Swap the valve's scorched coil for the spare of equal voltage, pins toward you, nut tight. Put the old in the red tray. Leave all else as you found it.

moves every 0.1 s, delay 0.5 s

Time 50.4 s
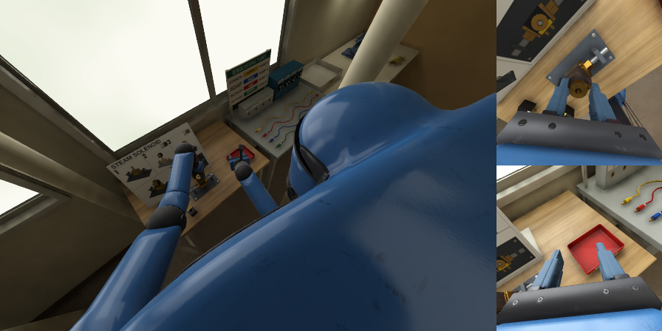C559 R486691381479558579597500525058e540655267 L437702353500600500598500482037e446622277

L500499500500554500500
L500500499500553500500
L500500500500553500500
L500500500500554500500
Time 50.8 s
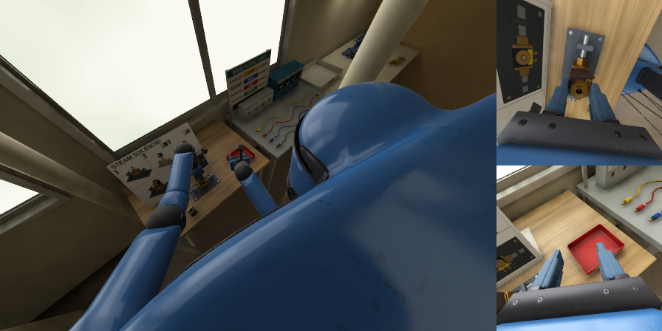C559 R486691381479558579597500525058e540655267 L436702353500600500562500422037e446622277

L500499500500554500500
L500500499500554500500
L500500500500553500500
L500500500500554500500
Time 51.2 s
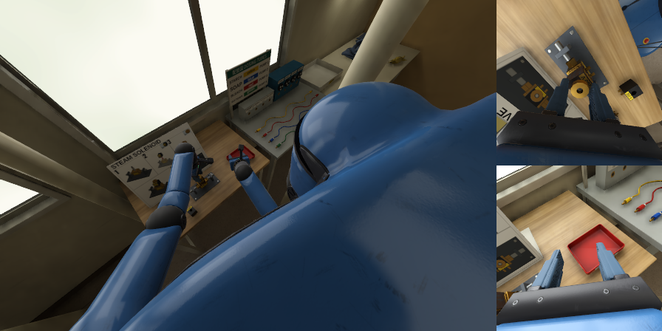C559 R486691381479558579597500525058e540655267 L437702353500600500486500401037e446623276

L500499500500554500500
L501500499500553500500
L501500500500554500500
L500500500500554501500
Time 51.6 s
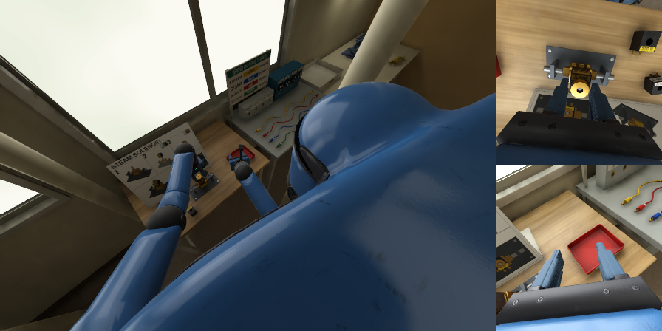C559 R486691381479558579597500525058e540655267 L436702353500600500418500443037e446623276

L500499500500554501500
L500500499500554500500
L500500500500553500500
L500500500500553500500
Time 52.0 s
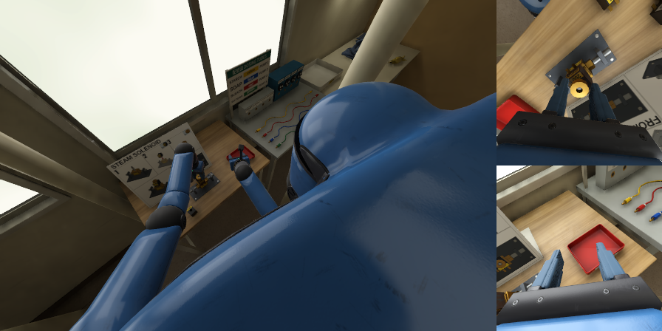C559 R486691381479558579597500525058e540655267 L437702353500600500402500520037e446623276

L500499500500554500500
L500500500500554500500
L500500500500554500500
L500499500500550500500
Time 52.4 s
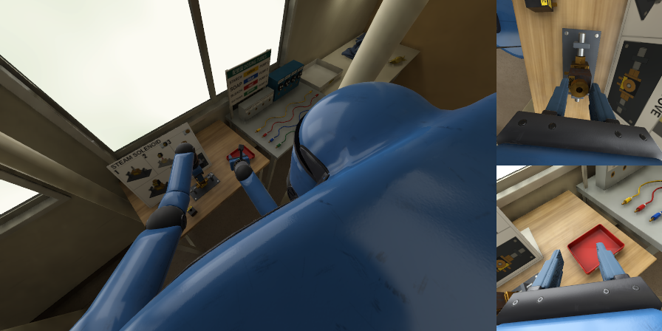C559 R486691381479558579597500525058e540655267 L437702353500600500448500586037e446623276

L500499500500531500500
hold
hold
hold
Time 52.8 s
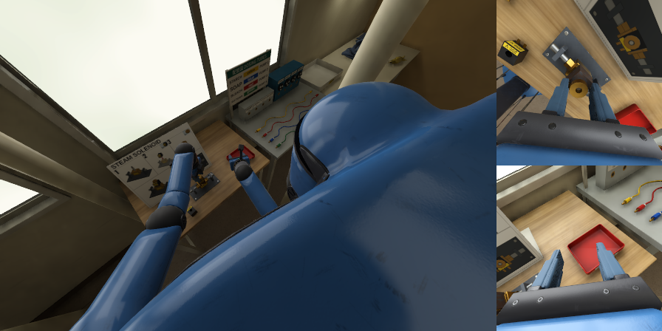C559 R486691381479558579597500525058e540655267 L437702353500600500527500596037e446622277

L500500499500500500463
hold
hold
hold
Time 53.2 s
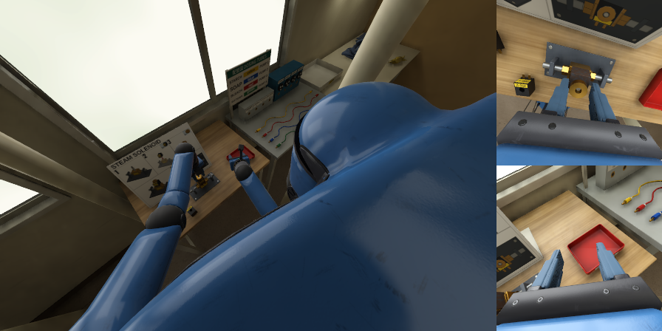C559 R486691381479558579597500525058e540655267 L437702353500600500568500573037e446622277

hold
hold
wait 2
L501500501500488500500
L501500501500466500500
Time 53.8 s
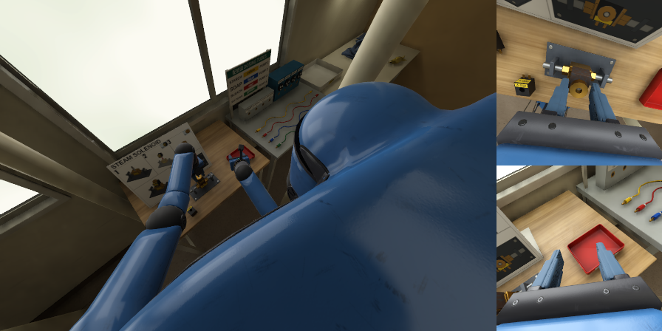C559 R486691381479558579597500525058e540655267 L437702353500600500568500573037e446623277

L501500501500451500500
L501499500500446500500
L500499500500446500500
L500499501500446500500
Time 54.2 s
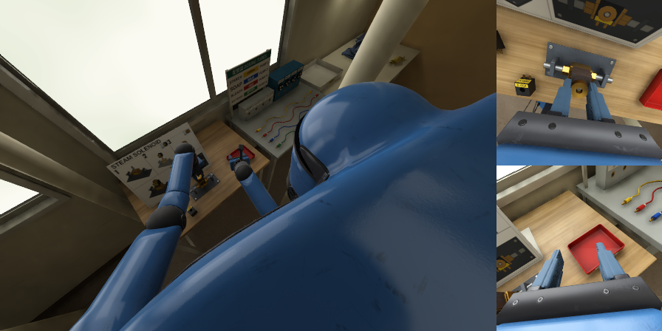C559 R486691382479558579597500525058e541655267 L437702353500600500566500575028e446622277

L500499500500446500500
L500499500500446500500
L500499500500447500500
L500499500500446500500
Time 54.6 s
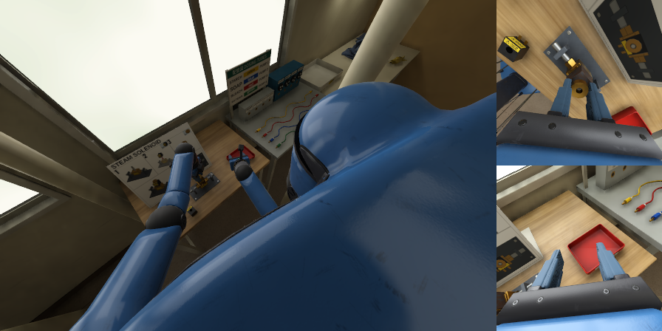C559 R486691381479558579597500525058e541655267 L437702353500600500501500600027e446622277

L500499500500446500500
L501499500500446500500
L501499500500446500500
L501499500500446500500
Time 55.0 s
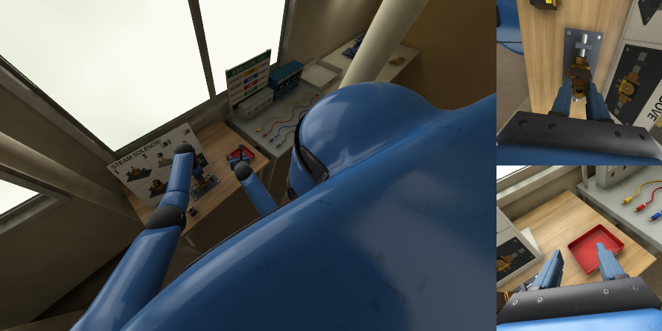C559 R486691381479558579597500525058e541655267 L437702353500600500428500569027e446622277

L501499500500446500500
L501499500500446500500
L501499500500447500500
L501499500500447500500
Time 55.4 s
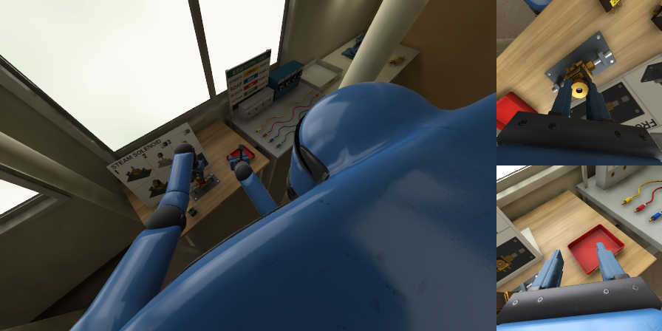C559 R486691381479558579597500525058e541655267 L436702353500600500400500495027e446623277

L501499500500446500500
L501499500500446500500
L501499500500446500500
L501499500500446500500
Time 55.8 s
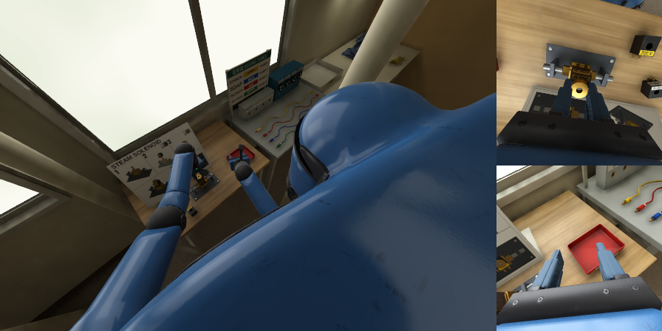C559 R486691381479558579597500525058e541655267 L437702353500600500436500423027e446623277

L501499501500446500500
L501499501500447500500
L501498501500447500500
L501498501500446500500
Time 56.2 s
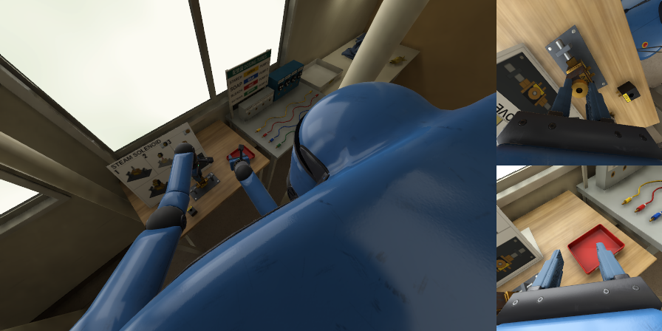C559 R486691382479558579597500525058e541655267 L436702353500600500511500401027e446623276

L501498501501458500500
L501498501501480500500
hold
hold
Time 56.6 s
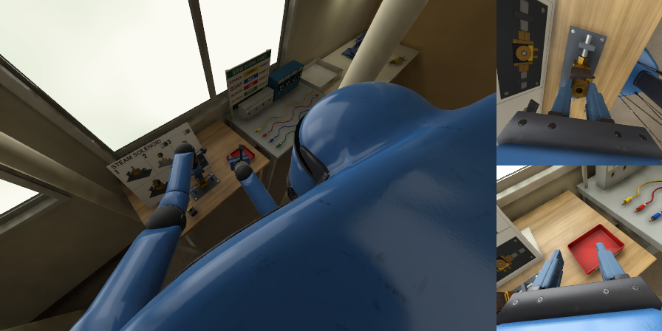C559 R486691382479558579597500525058e541655268 L436702353500600500580500440027e446623277

L501499501500500500515
L501499501500500500510
hold
hold
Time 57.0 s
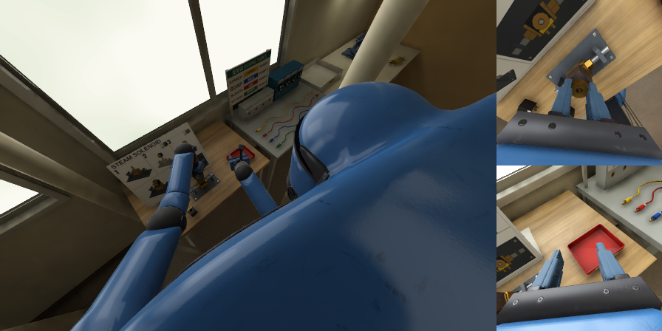C559 R486691381479558579597500525058e541655267 L437702353500600500599500485027e446623276

L500499500500505500500
L500500500500523500500
L500500499500543500500
L500500499500552500500
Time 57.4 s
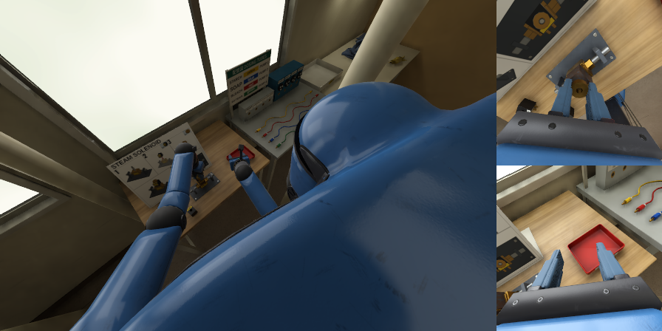C559 R486691382479558579597500525058e541655267 L437702353500600500599500485034e446623277

L500500500500553500500
L500500500500554500500
L500500500500554500500
L500500499500554500500
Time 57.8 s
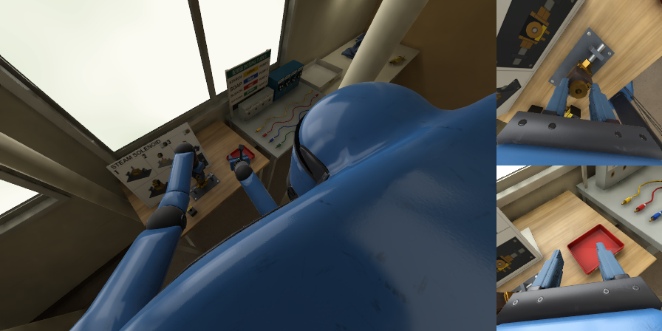C559 R486691381479558579597500525058e540655267 L437702353500600500592500462037e446623276

L500500500500554500500
L500500500500554500500
L500499500500553500500
L500500499500553500500
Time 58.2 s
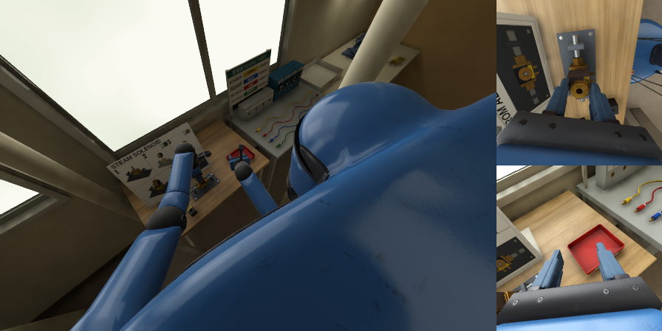C559 R486691381479558579597500525058e540655267 L437702353500600500535500406037e446623276

L500500499500554500500
L500500500500554501500
L500499500500553501500
L500499500499553500500
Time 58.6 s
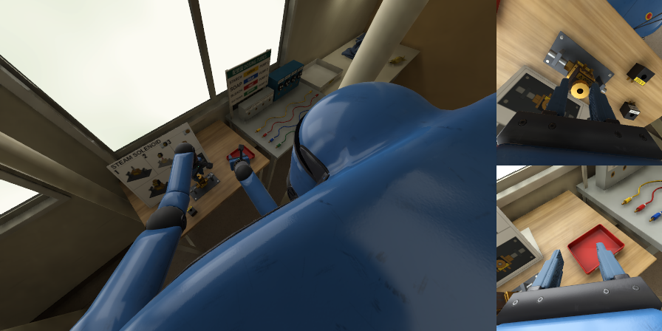C559 R486691381479558579597500525058e540655267 L437702353500600500456500410037e446623276

L500500500499554500500
L500500500500554500500
L500500500500554500500
L500500500500554500500
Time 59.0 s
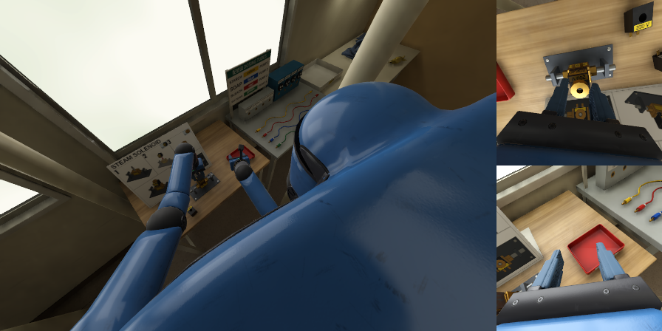C559 R486691381479558579597500525058e540655267 L437702353500600501405500470037e446623276

L500499500500554500500
L500499499500553500500
L500500500500554500500
L500500500500554500500
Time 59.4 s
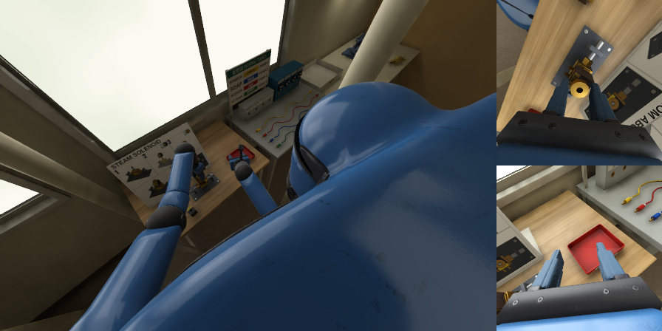C559 R486691381479558579597500525058e540655267 L437702353500600500413500549037e446622277

L500500500500554500500
L500500500500553500500
L500500500500549500500
L500499500500531500500
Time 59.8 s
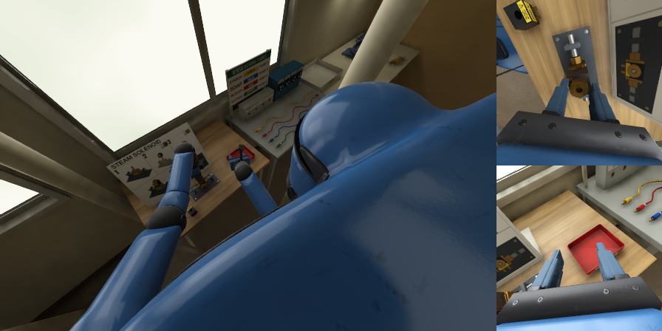C559 R486691381479558579597500525058e540655267 L437702353500600500476500597037e446622277

L500499500500511500500
hold
hold
L500500499501500500463
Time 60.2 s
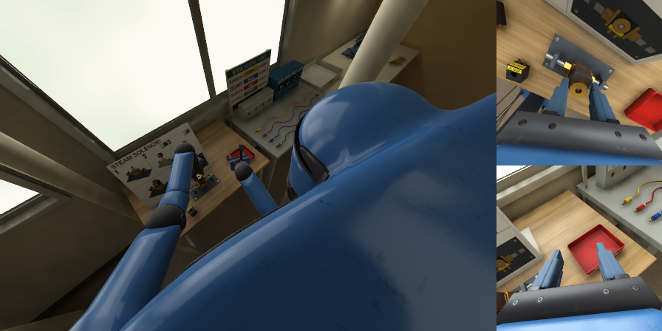C559 R486691381479558579597500525058e540655267 L437702353500600500553500584037e446622277

hold
L500500499500500500500
hold
hold
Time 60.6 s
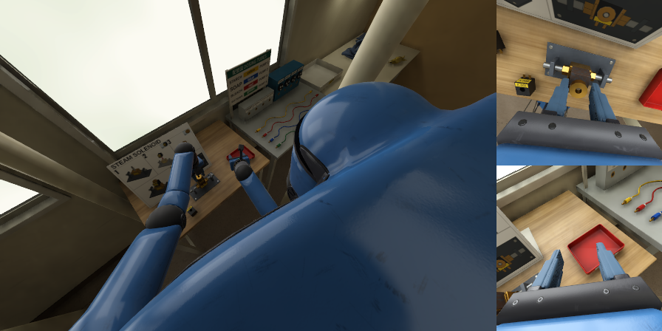C559 R486691381479558579597500525058e540655267 L437702353500600500568500573037e446622277

hold
L501500501500488500500
L501499501500466500500
L500499501500451500500
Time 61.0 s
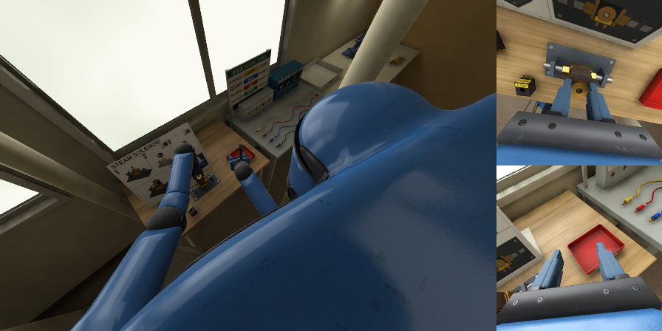C559 R486691382479558579597500525058e541655267 L436702353500600500568500573028e446623276

L500499501500447500500
L500499500500446500500
L501499500500446500500
L501499500500446500500
L501498500500446500500
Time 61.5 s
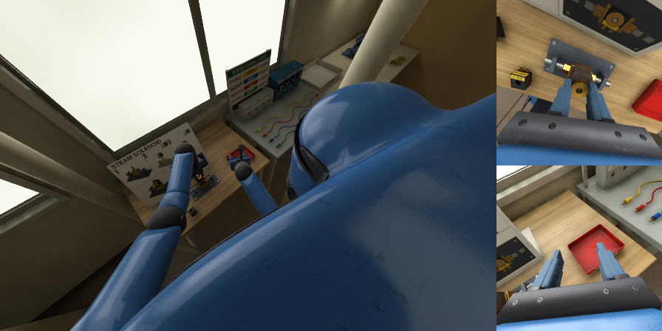C559 R486691382479558579597500525058e541655268 L437702353500600500549500587028e446623277

L501498500500447500500
L501498500500447500500
L501498500501446500500
L501498500501446500500
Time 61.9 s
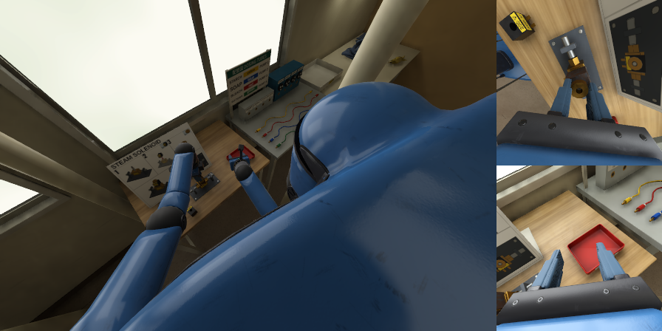C559 R486691381479558579597500525058e540655267 L436702353500600500471500596028e446623276

L501498500500446500500
L501497500500446500500
L501497500500446500500
L501497500500446500500
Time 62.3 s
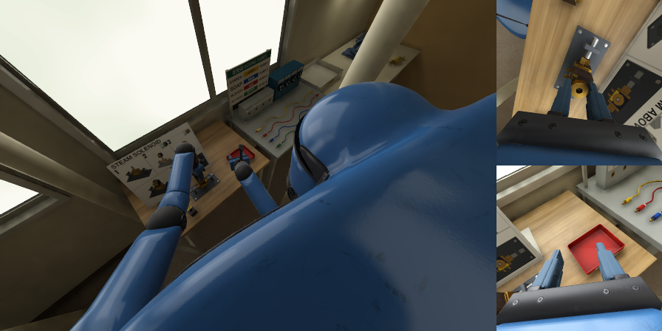C559 R486691381479558579597500525058e541655267 L437702353500600500410500545028e446623276

L501497500501446500500
L501497500501446500500
L501497500500447500500
L501497500500447500500
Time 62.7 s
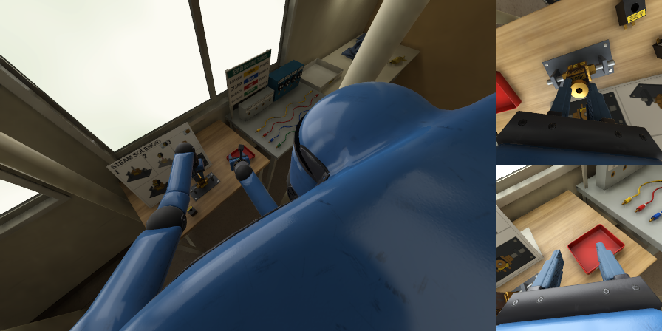C559 R486691381479558579597500525058e541655267 L437702353500600500406500465028e446623276

L501496500501446500500
L501499500501446500500
L500500500500446500500
L499499500500447500500
